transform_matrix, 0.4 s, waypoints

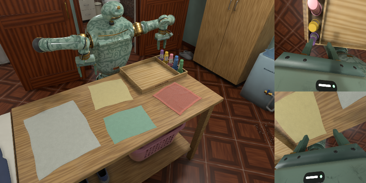R 443 -325 166, -1 0 -100, -27 -96 0, 83. L 378 323 157, 1 0 -100, -10 -99 -1, 46. Base. Camera 1393 -556 795, -65 41 -64, 53 85 0
right matrix: 0.962 -0.273 -0.014 0.443 -0.273 -0.962 0.005 -0.325 -0.015 -0.001 -1.000 0.166; gripper: 0.083
left matrix: 0.995 -0.100 0.006 0.378 -0.100 -0.995 0.005 0.323 0.006 -0.005 -1.000 0.157; gripper: 0.046
base: 0.000 0.000 0.000

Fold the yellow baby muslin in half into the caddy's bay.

right matrix: 0.889 -0.457 -0.010 0.448 -0.457 -0.889 0.006 -0.325 -0.012 0.000 -1.000 0.156; gripper: 0.078
left matrix: 0.959 -0.283 0.009 0.399 -0.283 -0.959 0.004 0.276 0.007 -0.006 -1.000 0.159
